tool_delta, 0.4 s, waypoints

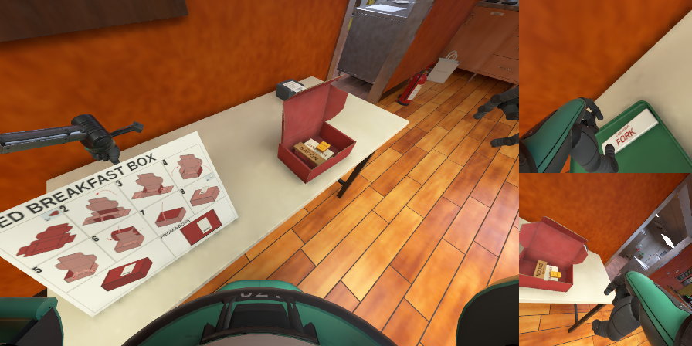R 467 218 288, -2 95 31, -10 -31 95, 32, tips 15 15 125, 15 79 125, 6 44 74, -10 40 66, -22 39 60. L -513 476 413, -14 98 -15, 68 -2 -73, 30, tips 15 -16 109, 16 -78 110, 6 -44 74, -10 -40 65, -21 -39 59. Base. Head 0 48. Camera 1348, 0 79 62, 100 0 0

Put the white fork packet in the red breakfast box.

R500500500500500500499t500500500i500500500m500500500r500500500l500500500 L502500509500500500503t500502500i500499500m500500500r500500500l500500501 B500500500
